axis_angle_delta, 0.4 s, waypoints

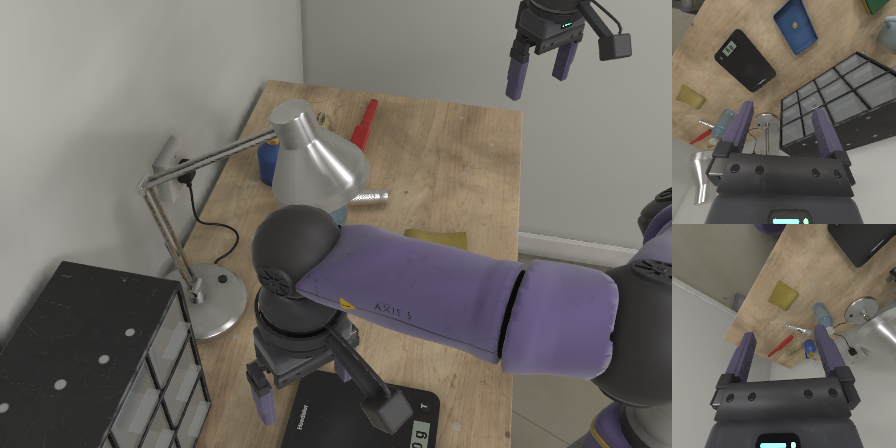R 321 66 1359, 0 0 -100, 0 100 0, 68. L 139 509 1302, 0 0 -100, 0 100 0, 68. Camera -136 657 1824, 59 -38 -71, -54 -84 0

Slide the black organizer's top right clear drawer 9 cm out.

right position: 0.0 0.1 0.0
left position: 1.3 0.1 -1.4; rotation: 0.93 -0.23 -0.30 6.5; gripper: 3.4
